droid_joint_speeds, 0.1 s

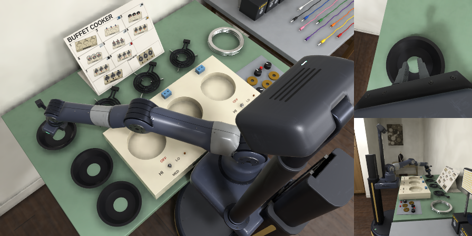R joints -36 86 13 -4 55 8, 706 453 54, 39 22 -90, 48 -88 0, 26. Torso joints 530. Base. Camera -62 429 1118, 37 -33 -87, -66 -75 0

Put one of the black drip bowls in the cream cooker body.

[-0.01, 0.12, -0.08, -0.01, -0.03, 0.02, 0.77, -0.001, 0.000, 0.000, 0.00]
